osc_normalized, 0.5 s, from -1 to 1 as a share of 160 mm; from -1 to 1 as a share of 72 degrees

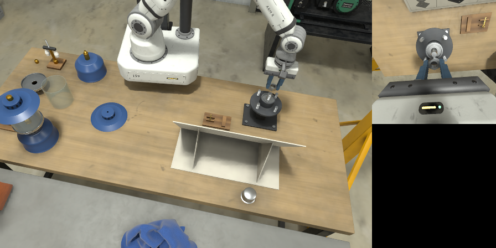R 240 517 191, 0 0 -100, -14 -99 0, 28. Base. Camera 988 191 989, -56 0 -83, -6 100 4

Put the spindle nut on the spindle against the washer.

[0.093, -0.022, -0.050, 0.000, 0.000, 0.000, 0.97, 0.000, 0.000, 0.000]
